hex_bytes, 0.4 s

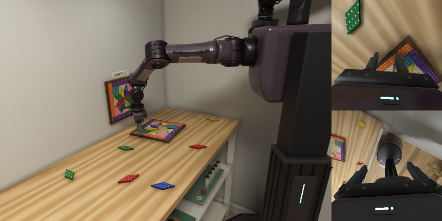R 480 56 1083, 0 100 0, 100 0 -7, 110. L -161 480 1041, 0 100 0, -22 0 98, 45. Base. Camera 528, -1 33 94, 100 4 0

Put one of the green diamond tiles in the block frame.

805800802800800800000ACF4D28598037F98E7984800800800
